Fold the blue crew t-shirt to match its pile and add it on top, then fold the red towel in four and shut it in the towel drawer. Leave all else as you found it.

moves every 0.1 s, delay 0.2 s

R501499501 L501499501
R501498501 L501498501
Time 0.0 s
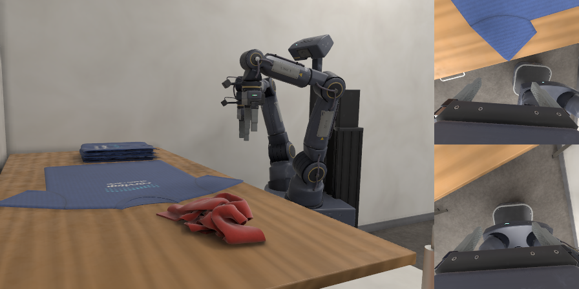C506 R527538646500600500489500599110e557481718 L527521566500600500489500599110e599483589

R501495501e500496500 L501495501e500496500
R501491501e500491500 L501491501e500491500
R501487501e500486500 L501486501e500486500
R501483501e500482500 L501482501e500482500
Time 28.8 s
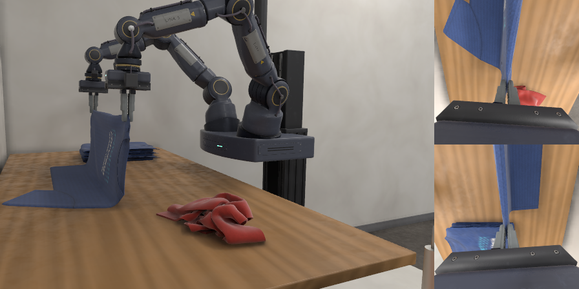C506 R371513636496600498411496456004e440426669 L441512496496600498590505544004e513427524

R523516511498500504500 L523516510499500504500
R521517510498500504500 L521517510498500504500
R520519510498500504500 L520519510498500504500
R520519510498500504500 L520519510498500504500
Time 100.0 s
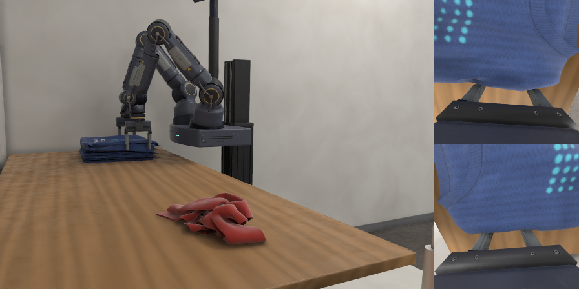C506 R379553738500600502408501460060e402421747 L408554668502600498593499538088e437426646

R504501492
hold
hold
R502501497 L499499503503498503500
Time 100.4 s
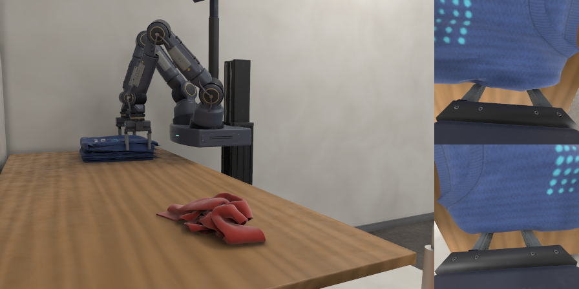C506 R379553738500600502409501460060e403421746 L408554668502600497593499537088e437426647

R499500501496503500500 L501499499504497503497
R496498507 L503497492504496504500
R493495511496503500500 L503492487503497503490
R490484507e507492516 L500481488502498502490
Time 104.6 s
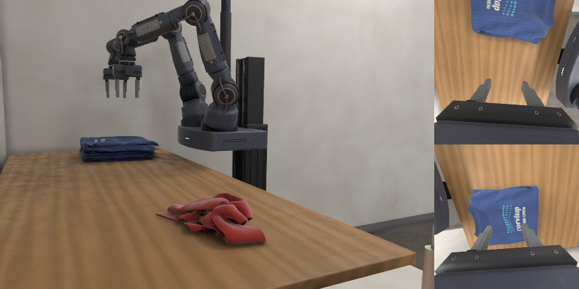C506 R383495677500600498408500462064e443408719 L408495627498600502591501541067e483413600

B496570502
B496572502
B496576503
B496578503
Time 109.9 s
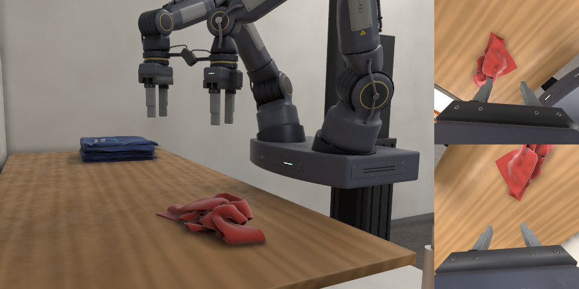C506 R460509487501600499480499402058e503420544 L503512471499600501543500590060e566411453

R505516485500484500497 L507518502500488499500
R505515486500484500500 L506518503500489500500
R505517487500484501500 L506518503499489500497
R506518488500483501500 L506519503499489500500
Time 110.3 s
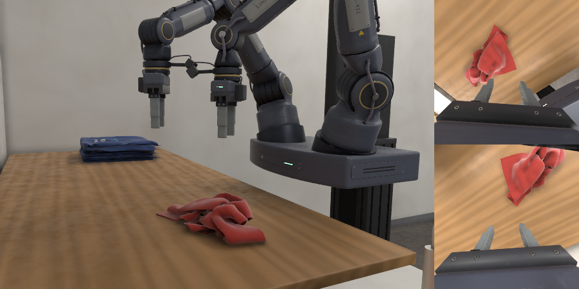C506 R462516480501600500503500400055e501424539 L505520472500600501527499596056e563412454

R506520489500484500496 L506520503500490500500
R507524488499484500500 L506523503500490500500
R506529488500484500500 L505525503500490500497
R507533489500483500500 L505528504500491500500
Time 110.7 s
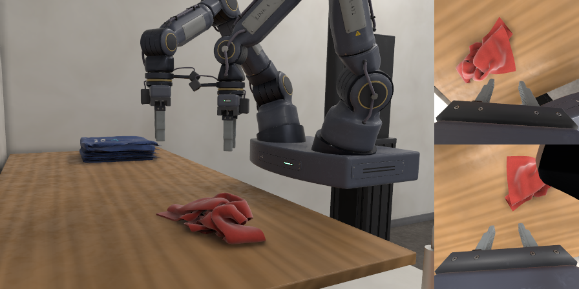C506 R464524475500600500526500404051e499429534 L507528473500600500512500599053e558413456

R506535490500484500497 L505530504500491500500
R506537490499484500500 L504531504500491500500
R506537490499485500500 L504530504500491500497
R506533492499487500500 L503526503500492501500
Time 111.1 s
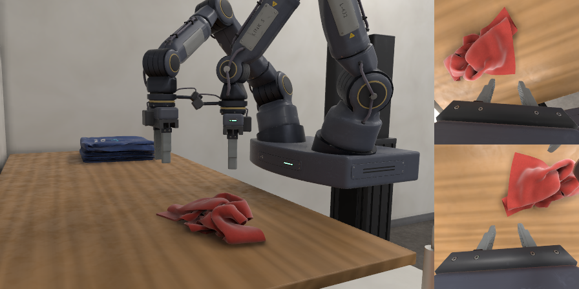C506 R466537470500600501548500412048e495437528 L509541474500600500498500600050e548417459

R505527494500489501500 L503522503500494501500
R504520497500492501500 L503517502500496500500
R503515497500494500497e499510492 L502512502500497500500
R502507499499497500497 L501506501
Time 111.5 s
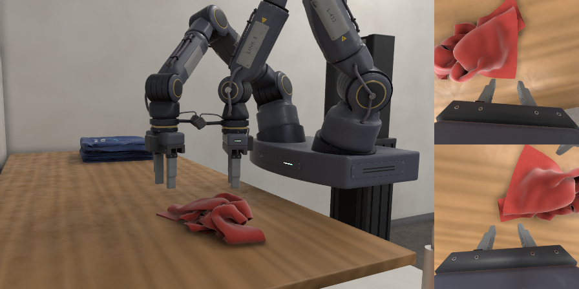C506 R468551467500600501563500422048e492444523 L510551475500600500488500599047e540422463

R501501500499499500497
R501499501500500500497
hold
hold
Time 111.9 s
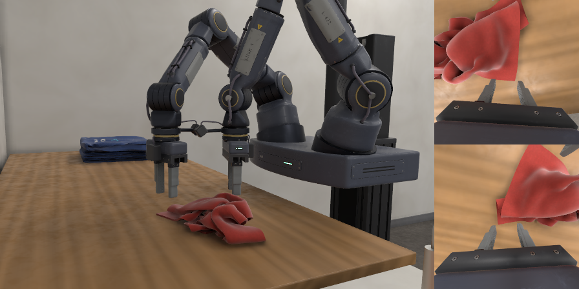C506 R469554466500600500566500425045e492445522 L510554475500600500486500599047e539423464

hold
R500502500 L501502500
R500505500 L501505500
R501509499 L501509499
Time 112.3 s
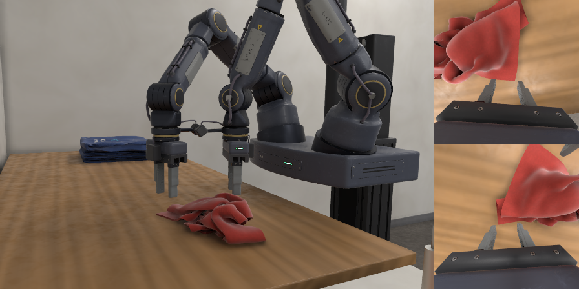C506 R469554466500600500566500425045e492445522 L510554475500600500486500599047e538423464

R502511499 L501511499
R502515498 L502515498
R501517498 L501517498
R501516498 L501516498500499500500
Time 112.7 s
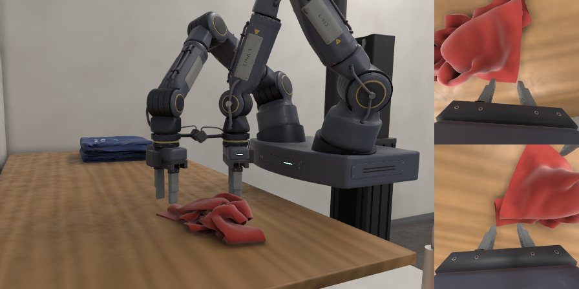C506 R469559465500600500566500425045e491449520 L510559475500600500486500599047e534426464

R502513498 L501513499
R502509499499500501500 L501509499
R502507499 L501507500
R501504500
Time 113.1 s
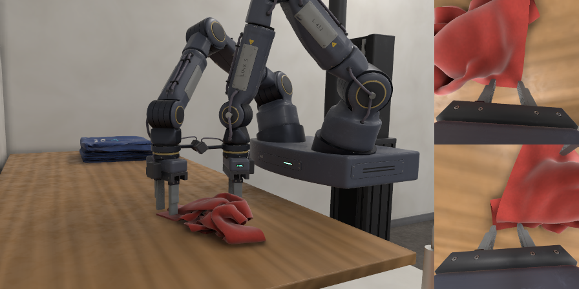C506 R469565464500600500566500425045e491453518 L511565474500600500485500599047e530430465

hold
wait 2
L501500500
R501501500 L501501500
R501502500 L501502501
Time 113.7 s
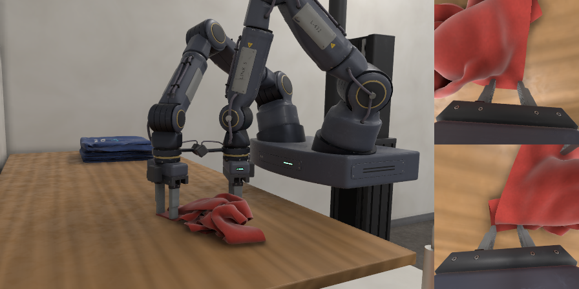C506 R469566464500600500566500425045e491453518 L510565474500600500485500599047e529431466

R501503501 L501502501499500500497
R500503501 L501502501
L501502500
R501503501500500500490 L501502500500500500490
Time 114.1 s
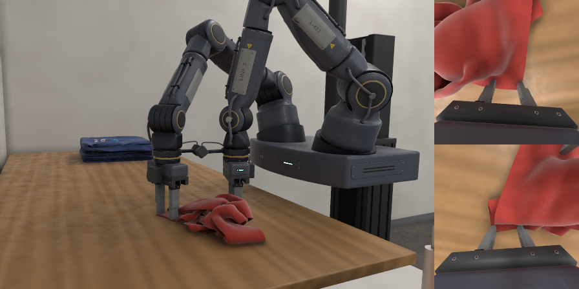C506 R469566464500600499566500425045e491454518 L511566474500600500485500599045e528432467

R501503501500500500490 L501501500500500500490
R501503501500500500490 L500501500500500500504
L501502500
R501502501500500500503
